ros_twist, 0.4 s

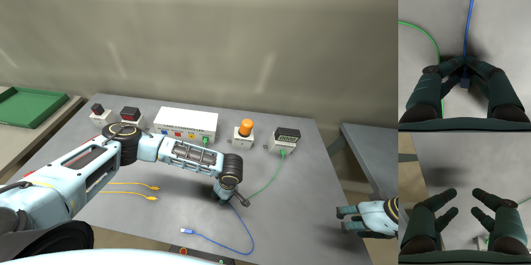R 284 -391 141, 0 0 -100, 0 100 0, 24, tips 19 -20 131, 19 20 131, -19 19 131, -19 -19 131. L 333 -42 15, -2 -3 -100, -78 63 0, 0, tips 19 7 132, 19 -7 132, -19 -16 131, -19 18 131. Base. Head 12 50. Camera 127 13 638, 62 13 -77, 20 -98 0

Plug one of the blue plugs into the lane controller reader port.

right_twist: {linear: {x: 0.000, y: 0.000, z: 0.000}, angular: {x: 0.00, y: 0.00, z: 0.00}}
right_gripper: {position: 0.024}
right_thumb: {thumb_x: 0.000, thumb_y: 0.000, thumb_z: 0.000}
right_index: {index_x: 0.000, index_y: 0.000, index_z: 0.000}
right_middle: {middle_x: 0.000, middle_y: 0.000, middle_z: 0.000}
right_ring: {ring_x: 0.000, ring_y: 0.000, ring_z: 0.000}
left_twist: {linear: {x: 0.000, y: 0.000, z: 0.000}, angular: {x: 0.00, y: 0.00, z: 0.00}}
left_gripper: {position: 0.000}
left_thumb: {thumb_x: 0.000, thumb_y: -0.035, thumb_z: -0.022}
left_index: {index_x: 0.000, index_y: 0.052, index_z: -0.036}
left_middle: {middle_x: 0.000, middle_y: 0.059, middle_z: -0.029}
left_ring: {ring_x: 0.000, ring_y: -0.057, ring_z: -0.028}
cmd_vel: {linear: {x: 0.000, y: 0.000}, angular: {z: 0.000}}
head: {pan: 0.00, tilt: 0.00}
